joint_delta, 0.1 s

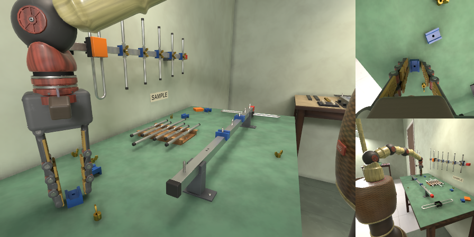R joints -33 71 15 28 0 66 64, 738 458 31, 0 0 -100, -52 -85 0, 35. Torso joints 266. Base. Camera 427 668 246, 39 -88 -26, -92 -40 0

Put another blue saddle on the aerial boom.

R500499501501500499500485 B500500500
